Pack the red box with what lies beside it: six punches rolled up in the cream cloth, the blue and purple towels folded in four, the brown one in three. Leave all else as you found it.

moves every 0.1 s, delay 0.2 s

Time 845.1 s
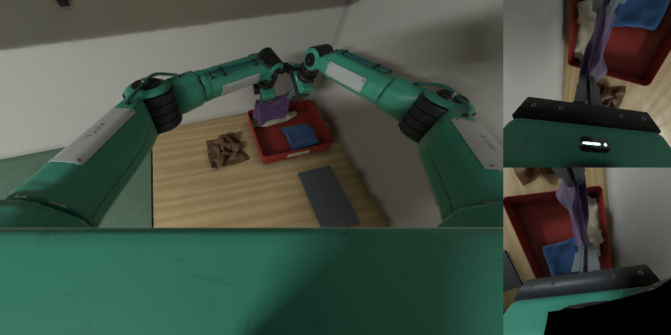C560 R537647421471593524477469592004e599580327 L512646415498595532524531408004e445578334 E500560

hold
R501502501 L500502501
R502505504501500500500 L501506504501500500500
R502509507502500500500 L501509506502500501500
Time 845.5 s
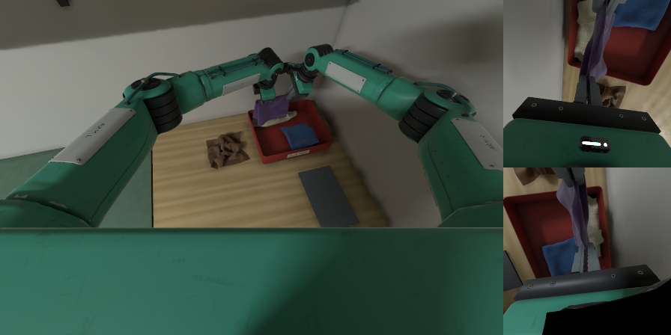C560 R537647421471593524477469592004e599580327 L512646415498595532523531408004e445578334 E500560

R501511508502500500500 L501511507503500501500
R500513508503500501500 L500513508
R500514508 L499515508502500500500
R499515508503500500500 L498516507503500501500
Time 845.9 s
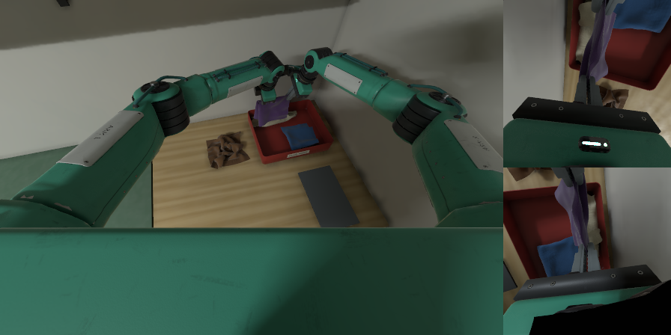C560 R538651424470592525476468592004e595582328 L513650418497594534523533409004e450580333 E500560

R497516507503500500500 L497516506503500501500
R497518505503500500500 L495517505503499501500
R496518504503500501500 L495518503503500501500
R496517502503500501500 L495518501503500501500
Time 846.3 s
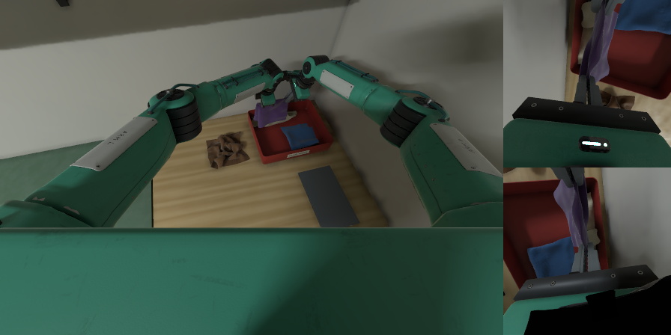C560 R538658428469591528476464590004e590586328 L513657422496593536523536410004e457583331 E500560

R496516499 L495516499
R497514497502500500500 L495515496502500500500
R497513495503500500500 L496513494503500500500
R497511493 L496511492
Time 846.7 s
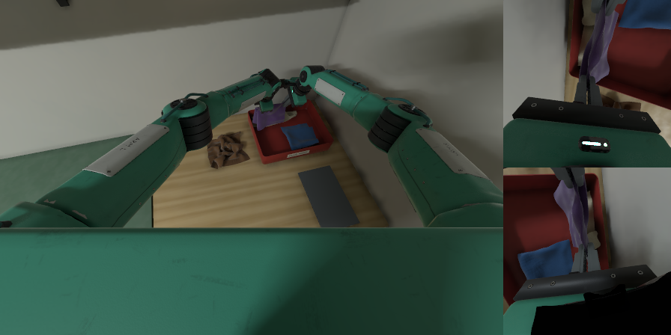C560 R537666430468590531477461589004e585591328 L512665424495592539523539411004e463587328 E500560

R498508493502500500500 L496508492502500501500
R499504495 L497504494
L498500496
hold
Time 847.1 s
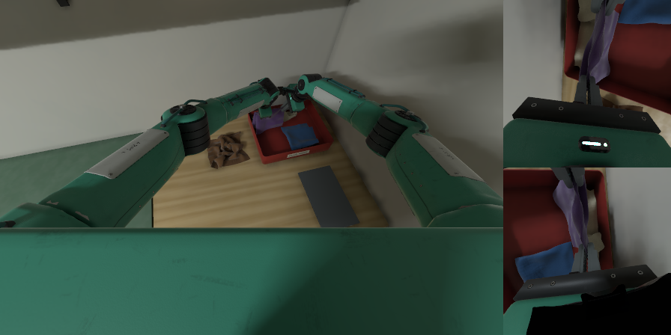C560 R536672428468588534477458588004e586594326 L511671422495591542522542412004e461591327 E500560

hold
hold
hold
hold
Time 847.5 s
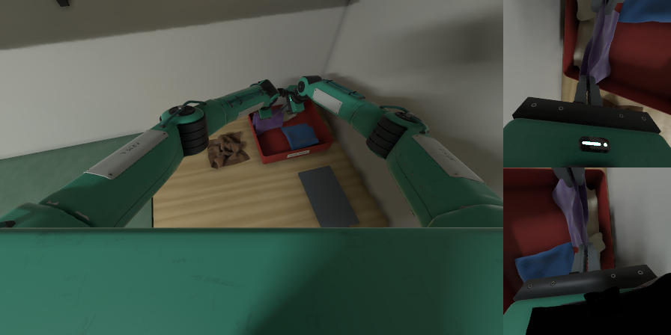C560 R536672428468588534477458588004e586594326 L511671422495590542522542412004e460591327 E500560

hold
hold
hold
hold
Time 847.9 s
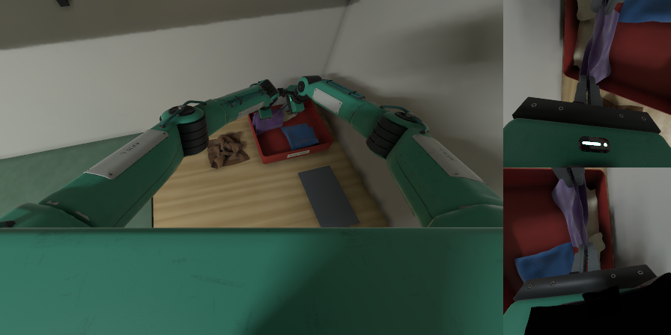C560 R536672428468588534477458588004e586594326 L511671422495590542522542412004e460591327 E500560

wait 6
R500499497 L498498496
R500499494 L499499494500499500500
R500499492499500500500e501498501 L499499492499499500500
R500499492 L498499491
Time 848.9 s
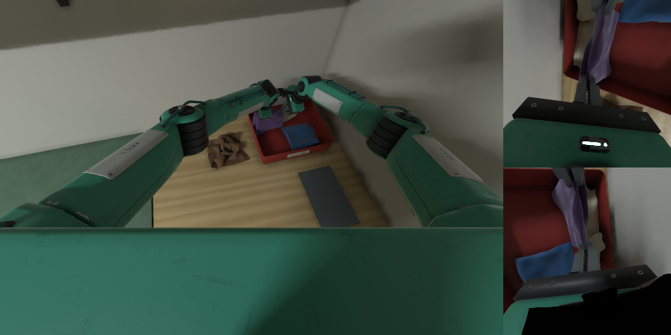C560 R536672428468588534477458588004e586594326 L511671422495590542522542412004e460591327 E500560

R499499493 L498499492
R500501492 L498500493
R501500493 L499501492499500499500
R501500493499501499500 L500501492e501499500
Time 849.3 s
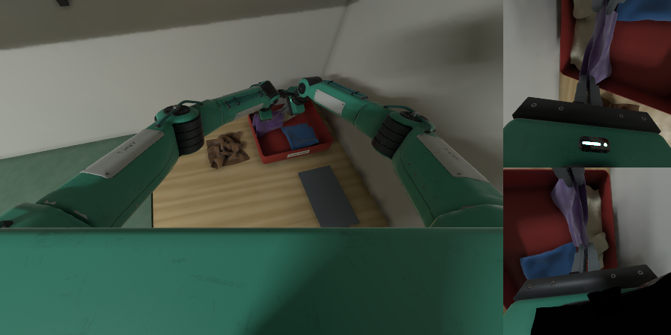C560 R536673425468589533477459588004e589594326 L511671419494591541523541412004e456591328 E500560

R500500493 L499500492
R500500493499500500500 L499500493
R500501493 L499500493499500500500
R501501493 L500501493
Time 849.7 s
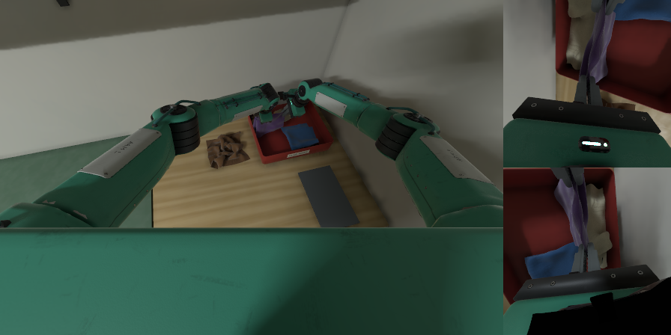C560 R536673423469589532477460589004e591594325 L511673416495591540523540411004e454591328 E500560

R501500493 L500501493
R501500493499500499500 L500501493
R500501493 L499501493499500500500
R500501494 L499502493
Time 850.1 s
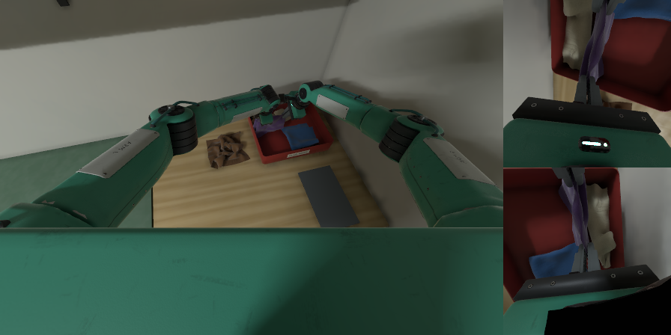C560 R537674421468589532477460589004e594595324 L512673414495592539523539411004e453592328 E500560

R500502494 L499502493
R501501493 L500502493
R501502493499500500500 L500502493499500500500
R501502494 L500502493
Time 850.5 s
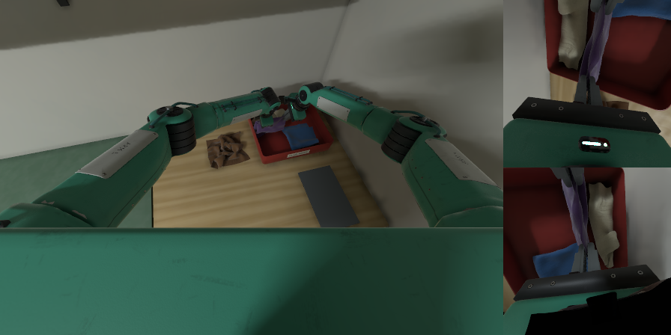C560 R537676418469590531477462589004e595595323 L512675412495592539523538411004e452593328 E500560

R500502494 L500502494
R501501493 L499502494
R501501493499500499500 L500501494
R501502494 L500501494499500499500
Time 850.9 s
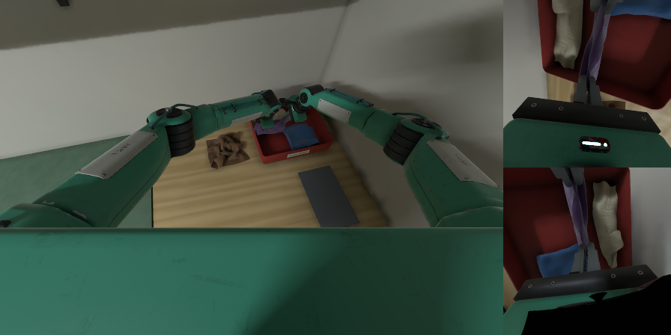C560 R538677416469590530477462590004e597596322 L513676410496593538523538410004e451594328 E500560

R500502495 L500502494
R500502494 L499503494
R501502494499500500500 L500503494
R501502494 L500502494499499500500
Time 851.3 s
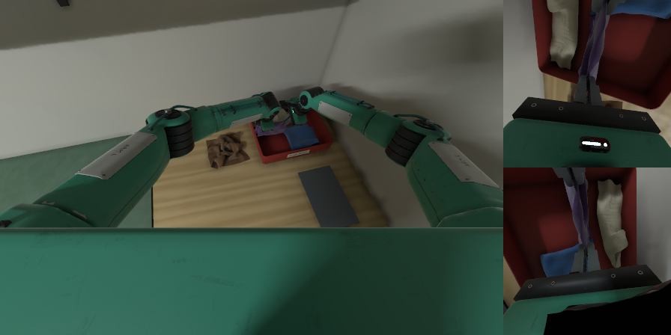C560 R538679414469591529476464590004e598596321 L513677408496593537523536410004e450594328 E500560

R501502495 L500502494
R501502495 L500503494
R501503494 L499503494
R500503494499500499500 L499503494499500500500
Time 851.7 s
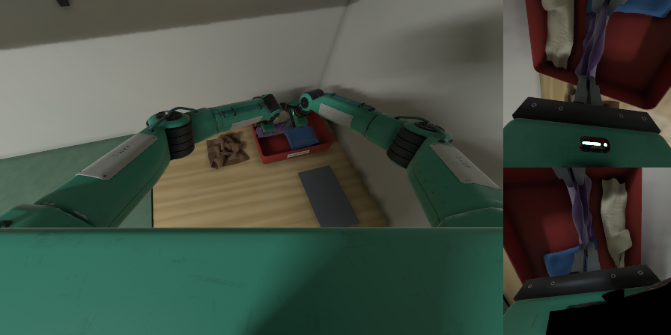C560 R539680412469591528476464590004e599597321 L514679406496593536524535410004e450595327 E500560

R500503494 L499503494
R500502495 L499503494
R501503495499500500500 L500503495500500500500
R501502495 L500503495
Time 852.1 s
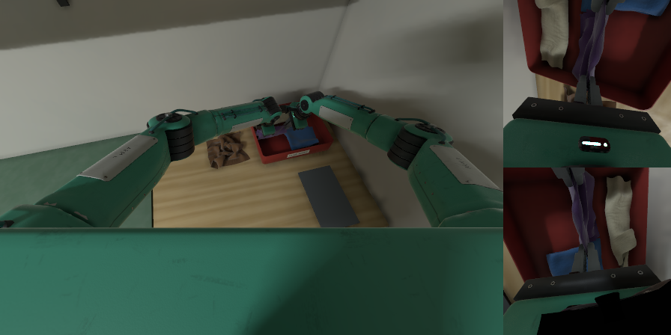C560 R539682411470592527476466591004e599597320 L514681404496594535524534409004e450596327 E500560

R500502494 L500503495499500500500
R500502494 L499503494
R501503495 L499503494
R501503495499500500500 L500503494
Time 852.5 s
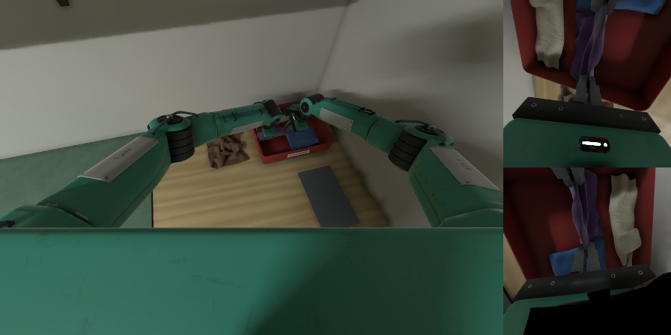C560 R540684409470592526476466591004e600598319 L515683402497594534523534409004e450598326 E500560

R501503495 L500503495499500500500
R500503495499500499500 L500503495
R500503495 L499503495
R500503495 L499503494
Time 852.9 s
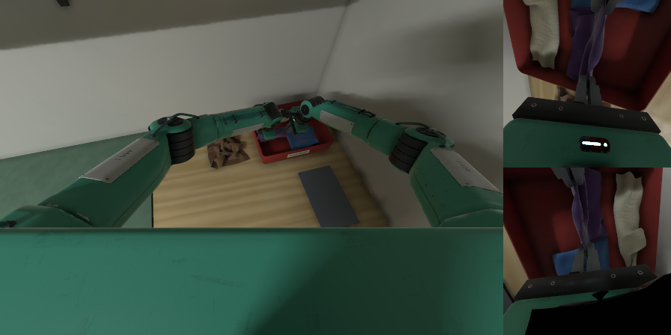C560 R540686407470592525476467591004e601599318 L515685401497594533523533408004e450599326 E500560

R501503495 L499503495499500499500
R501503495499501500500 L500503495
R501503495 L500503495
R501503495e497499502 L500503495
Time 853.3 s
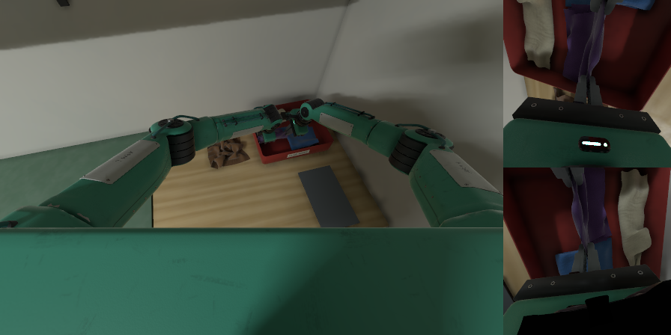C560 R541688406470592524476468592004e601600318 L516687399497595532523532408004e450600325 E500560

R500503495e497499502 L499503495499500500500
R500502495499500499500e496502501 L499503495
R500503494e496504500 L499504494
R500503495 L500504494
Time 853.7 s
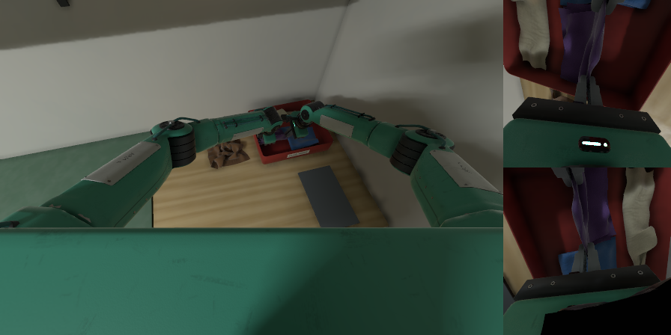C560 R541690404470593524476469592004e601600318 L516689398498595531523531408004e450601325 E500560

R501503495499500500500 L500503495499499500500
R501503495 L500503495
R501503496 L499503495
R500503496 L499503495500500500500
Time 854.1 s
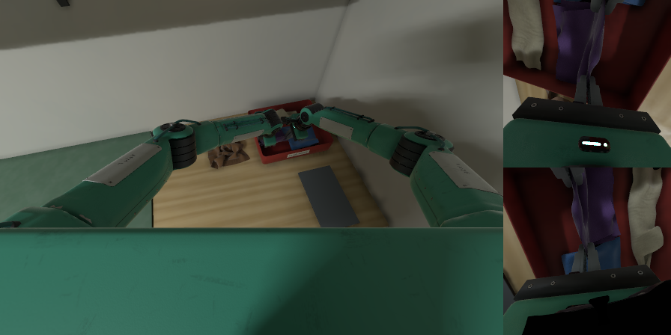C560 R542692402471593522476470592004e601601317 L517691396498595530524530408004e451602324 E500560

R500503495 L499503496
R500503495499500499500 L499504495499500500500
R501503495 L499504495
R500503495 L499504496
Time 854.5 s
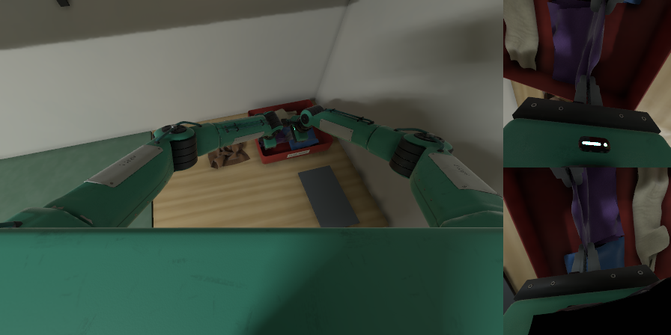C560 R542693401471593522476471593004e602602316 L517692394498596529524529407004e451603323 E500560

R501504495499500500500 L499504496
R501504496 L499504495499500500500
R500503496 L500503495
R500503496 L499503495
